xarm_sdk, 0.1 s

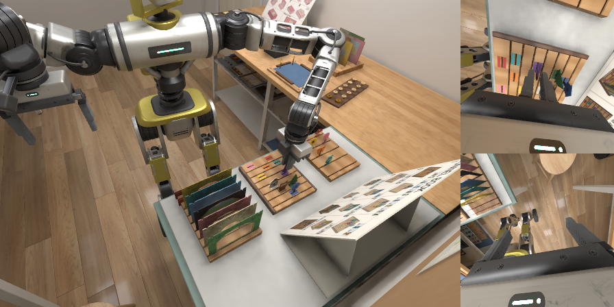R 298 -286 340, 0 0 -100, 0 -100 0, 110. L 380 282 76, 0 0 -100, 99 13 0, 14. Base. Camera 795 -110 700, -62 27 -73, 38 92 2
right.set_servo_cartesian([298.2, -285.7, 339.7, -179.9, 0.0, 0.0])
right.set_gripper_position(850)
left.set_servo_cartesian([379.5, 281.8, 76.2, 180.0, 0.0, 97.5])
left.set_gripper_position(107)
base.move(0.0, 0.0, 0.0)

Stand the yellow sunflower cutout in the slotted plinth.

right.set_servo_cartesian([298.1, -285.7, 339.7, -179.9, 0.0, 0.0])
left.set_servo_cartesian([378.2, 285.3, 105.9, 180.0, 0.0, 97.5])
base.move(-0.2, 0.0, 0.0)
